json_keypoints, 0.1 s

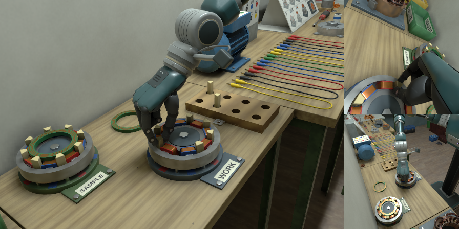R 517 53 69, -1 4 -100, 39 92 3, 1, tips 15 36 124, 16 58 125, 6 45 63, -10 42 56, -22 41 51. Base. Camera 180 420 418, 54 -66 -51, -79 -60 -6
{"arm": {"points": [518.2, 48.9, 188.5, 513.4, 43.7, 68.3, 521.4, 62.8, 68.9], "thumb": [15.3, 35.8, 124.0], "index": [15.8, 57.9, 125.2], "middle": [6.1, 45.2, 63.0], "ring": [-9.7, 42.1, 56.2], "little": [-21.5, 40.8, 51.1]}, "base": [0.0, 0.0, 0.000]}

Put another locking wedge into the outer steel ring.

{"arm": {"points": [518.2, 48.9, 188.5, 513.5, 43.8, 68.3, 521.4, 62.5, 68.9], "thumb": [16.4, 45.0, 121.4], "index": [17.1, 48.8, 122.5], "ring": [-9.8, 42.3, 55.8], "little": [-21.3, 41.3, 51.2]}, "base": [0.1, -0.1, 0.000]}
